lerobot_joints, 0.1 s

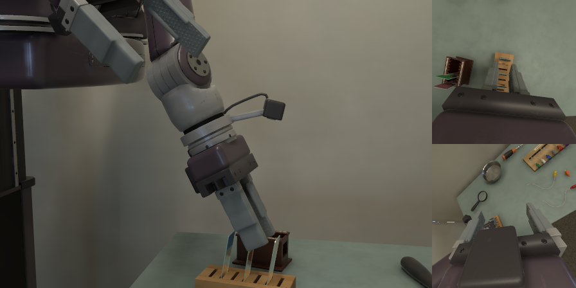R joints 54 -3 35 140 -50 -41 28, 324 -364 307, 72 -13 -68, -39 -89 -24, 94. L joints -59 62 24 64 119 -25 105, 402 -224 84, 46 -5 -89, -16 -99 -3, 25. Torso joints 864. Camera 470 -860 292, -19 97 -15, 98 19 0
{"right_j1.pos": 54.2, "right_j2.pos": -3.4, "right_j3.pos": 34.7, "right_j4.pos": 140.2, "right_j5.pos": -50.1, "right_j6.pos": -41.0, "right_j7.pos": 28.2, "right_grip.pos": 100, "left_j1.pos": -59.1, "left_j2.pos": 61.6, "left_j3.pos": 24.2, "left_j4.pos": 64.0, "left_j5.pos": 118.7, "left_j6.pos": -24.8, "left_j7.pos": 104.7, "left_grip.pos": 27, "t1.pos": 863.9}

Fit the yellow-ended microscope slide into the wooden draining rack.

{"right_j1.pos": 54.3, "right_j2.pos": -3.3, "right_j3.pos": 34.6, "right_j4.pos": 140.2, "right_j5.pos": -50.3, "right_j6.pos": -41.0, "right_j7.pos": 28.3, "right_grip.pos": 100, "left_j1.pos": -59.2, "left_j2.pos": 61.9, "left_j3.pos": 24.3, "left_j4.pos": 63.8, "left_j5.pos": 118.7, "left_j6.pos": -24.8, "left_j7.pos": 104.8, "left_grip.pos": 43, "t1.pos": 863.7}
